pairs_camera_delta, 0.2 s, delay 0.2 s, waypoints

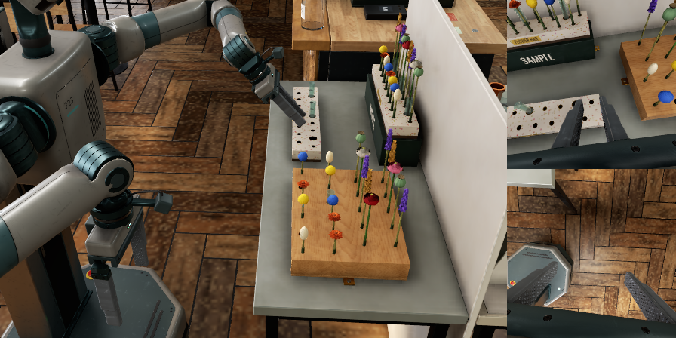R -222 210 979, 1 81 58, -17 58 -80, 128. L 132 -145 1558, 66 64 40, -7 58 -81, 31. Base. Camera 926, -1 -81 -58

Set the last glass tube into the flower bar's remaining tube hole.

R: position x=+0 y=-1 z=+0 rotation rx=+0.1 ry=+0.1 rz=-0.1 | L: position x=+8 y=+69 z=-129 rotation rx=-0.1 ry=+0.2 rz=+0.0 | base forward=+0 left=+0 turn_left=+0.0
